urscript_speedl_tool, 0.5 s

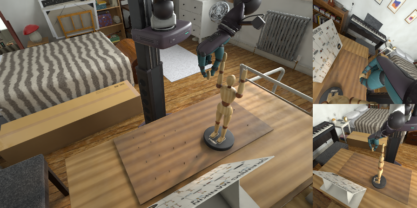R 155 338 552, 1 100 -6, -98 0 -22, 2, tips 15 35 124, 16 59 125, 7 45 63, -10 43 56, -22 42 51. Base. Camera 721, -5 64 76, 100 8 0

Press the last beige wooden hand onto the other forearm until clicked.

speedl(in_tool([0.094, -0.146, -0.107, 0.05, -0.01, -0.66]), a=5)
rq_move(255)
set_thumb([0.000, 0.000, 0.000])
set_index([0.000, 0.000, 0.000])
set_middle([0.000, 0.000, 0.000])
set_ring([0.000, 0.000, 0.000])
set_little([0.000, 0.000, 0.000])
set_base([0.000, 0.000, 0.000])
